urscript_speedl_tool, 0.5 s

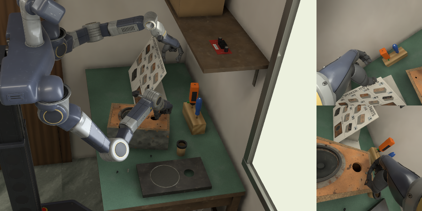R 81 1248 1480, 2 100 4, 48 -4 88, 0, tips 17 38 106, 19 52 108, 7 45 63, -10 43 56, -22 42 51. L 127 1063 1717, 0 100 0, -98 0 -21, 52, tips 15 -13 125, 24 -80 125, 6 -80 126, -10 -40 66, -21 -39 59. Base. Camera 1415, 4 62 78, 100 -6 0

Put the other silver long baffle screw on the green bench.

speedl(in_tool([0.014, -0.238, 0.016, 0.01, -0.02, 0.57]), a=5) # right
rq_move(255) # right
set_thumb([0.000, 0.000, 0.000]) # right
set_index([0.000, 0.000, 0.000]) # right
set_middle([0.000, 0.000, 0.000]) # right
set_ring([0.000, 0.000, 0.000]) # right
set_little([0.000, 0.000, 0.000]) # right
speedl(in_tool([0.001, 0.000, 0.000, 0.00, 0.00, 0.00]), a=5) # left
rq_move(115) # left
set_thumb([0.000, 0.000, 0.000]) # left
set_index([0.000, 0.000, 0.000]) # left
set_middle([0.000, 0.000, 0.000]) # left
set_ring([0.000, 0.000, 0.000]) # left
set_little([0.000, 0.000, 0.000]) # left
set_base([0.000, 0.000, 0.000])
